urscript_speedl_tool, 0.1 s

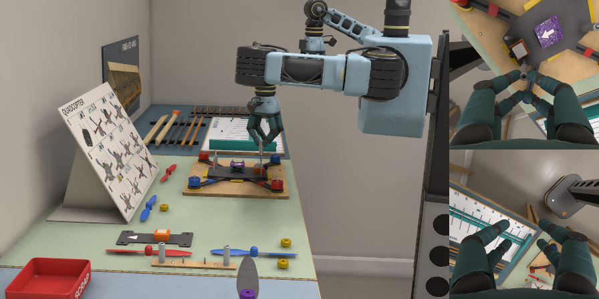R 299 255 1960, 0 100 0, 45 0 -89, 42, tips 19 -29 131, 19 29 131, -19 29 131, -19 -29 131. L 124 402 1633, 2 100 -1, -84 2 54, 6, tips 18 11 130, 19 -12 131, -19 -6 128, -19 6 128. Base. Camera 509, 1 26 97, 100 -2 0

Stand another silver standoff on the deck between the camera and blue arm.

speedl(in_tool([0.000, 0.000, 0.000, 0.00, 0.00, 0.00]), a=5) # right
rq_move(159) # right
set_thumb([0.000, 0.000, 0.000]) # right
set_index([0.000, 0.000, 0.000]) # right
set_middle([0.000, 0.000, 0.000]) # right
set_ring([0.000, 0.000, 0.000]) # right
speedl(in_tool([0.003, -0.002, 0.080, 0.00, 0.00, 0.00]), a=5) # left
rq_move(255) # left
set_thumb([0.000, 0.000, 0.000]) # left
set_index([0.000, 0.000, 0.000]) # left
set_middle([0.000, 0.000, 0.000]) # left
set_ring([0.000, 0.000, 0.000]) # left
set_base([0.000, 0.000, 0.00])
